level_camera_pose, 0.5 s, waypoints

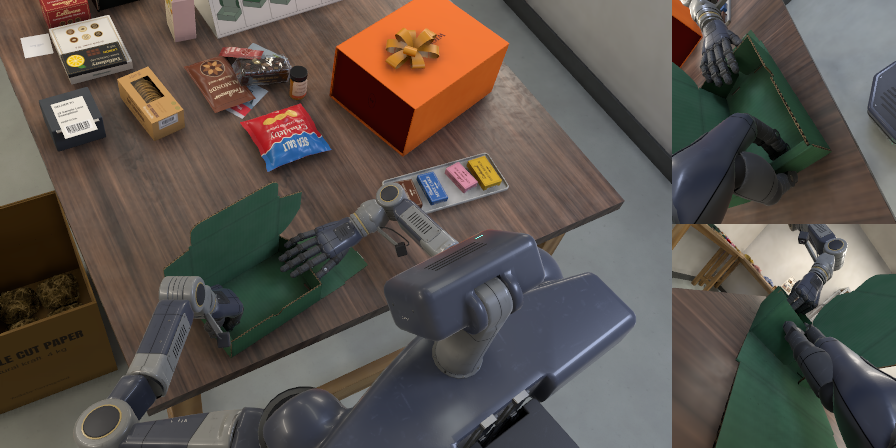R 98 1508 918, -49 86 -17, -67 -50 -55, 31, tips 55 104 74, 27 145 94, 5 153 102, -18 145 97, -40 121 84. L -98 1466 732, -19 98 -8, -75 -20 -64, 4, tips 16 -35 124, 22 -53 122, 7 -54 122, -10 -43 52, -22 -41 51. Base. Camera 1496, 8 82 57, 100 -10 0
R525877479451586483433450445031t500500500i500500500m500500500r500500500l500500500 L475866433481598492425480436004t500500500i500500500m500500500r500500500l500500500 B500500500

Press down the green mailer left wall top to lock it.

R525877479454587486433455441013i509486514l500500502 L475866432483598491426481436007t500501500i500499500m500498500r500500501
